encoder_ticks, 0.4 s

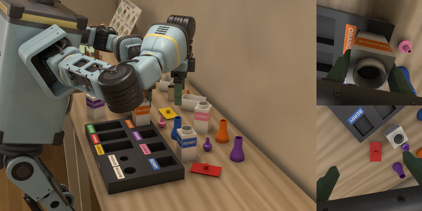R joints 132 85 -97 120 -79 104 -109, 348 -433 291, 0 0 -100, 58 81 0, 110. L joints 89 -7 -85 88 72 -96 -7, 359 -126 116, 0 0 -100, 99 -17 0, 56. Torso joints 476. Base. Camera -287 -1472 829, 43 80 -43, 88 -48 -1
3546,3019,946,3411,1145,3234,812,110,3065,1968,1080,3048,2871,953,1973,56,476,0,0,2048

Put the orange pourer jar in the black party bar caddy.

3547,3020,946,3411,1145,3234,813,110,3040,1970,1058,3035,2847,977,1964,51,476,0,0,2048
